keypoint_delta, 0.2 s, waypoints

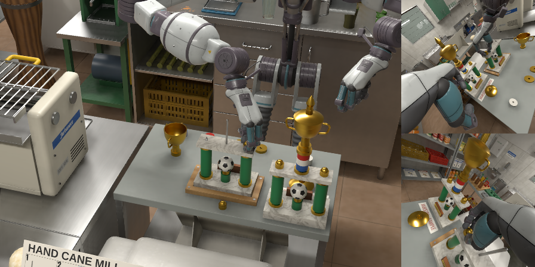R 150 1078 1456, -1 100 0, 29 0 -96, 12, tips 15 42 152, 35 71 153, 8 79 155. L 462 989 1510, 0 100 0, 72 -1 69, 29, tips 24 -24 133, 24 -92 135, 9 -54 93. Base. Camera 1273, 0 58 81, 100 0 0

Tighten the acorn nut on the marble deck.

R499500499507500487492500510t513539482i495484493m499476489 L499500499504500504498501498t500501500i500500500m500500500 B500500500
